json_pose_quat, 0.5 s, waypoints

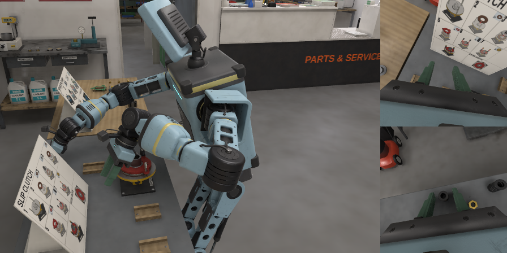R 717 -180 20, 63 1 -78, 1 -100 0, 42. L 427 360 254, 51 11 -86, 20 -98 0, 45. Base. Camera 391 1246 855, -22 -87 -44, -97 24 2
{"right": {"position": [0.717, -0.180, 0.020], "rotation": [0.001, -0.942, -0.005, -0.335], "gripper": 0.042}, "left": {"position": [0.427, 0.360, 0.254], "rotation": [0.028, -0.958, -0.099, -0.267], "gripper": 0.045}, "base": [0.000, 0.000, 0.000]}

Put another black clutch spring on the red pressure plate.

{"right": {"position": [0.717, -0.180, 0.023], "gripper": 0.015}, "left": {"position": [0.428, 0.359, 0.254], "rotation": [0.028, -0.958, -0.096, -0.268]}, "base": [0.001, 0.000, 0.000]}
